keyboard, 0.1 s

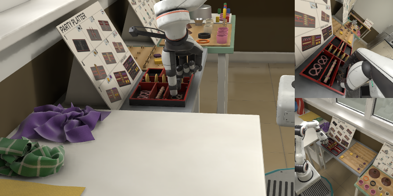R 70 495 1391, 0 100 1, 25 -1 97, 21, tips 21 37 177, 22 98 178, 9 61 105, -14 57 94, -31 56 84. Base. Camera 1266, -1 35 94, 100 4 0

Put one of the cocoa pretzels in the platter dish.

> x7 thumb 0 1 0 index 0 -1 0
